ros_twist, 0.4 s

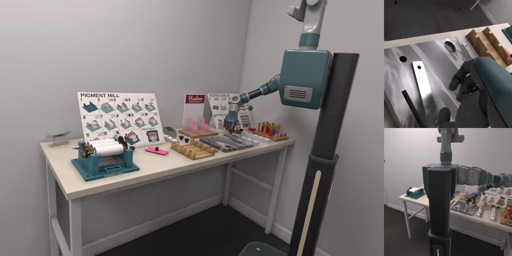R 437 -197 856, -2 5 -100, -29 96 6, 17, tips 17 24 106, 17 69 108, 6 43 74, -10 40 66, -21 39 60. Base. Camera -183 1104 1213, 56 -79 -24, -80 -60 9

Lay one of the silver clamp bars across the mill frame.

twist: {linear: {x: -0.001, y: -0.015, z: 0.000}, angular: {x: -0.04, y: -0.02, z: -0.71}}
gripper: {position: 0.017}
thumb: {thumb_x: 0.000, thumb_y: 0.000, thumb_z: 0.000}
index: {index_x: 0.000, index_y: 0.000, index_z: 0.000}
middle: {middle_x: 0.000, middle_y: 0.000, middle_z: 0.000}
ring: {ring_x: 0.000, ring_y: 0.000, ring_z: 0.000}
little: {little_x: 0.000, little_y: 0.000, little_z: 0.000}
cmd_vel: {linear: {x: 0.000, y: 0.000}, angular: {z: 0.000}}
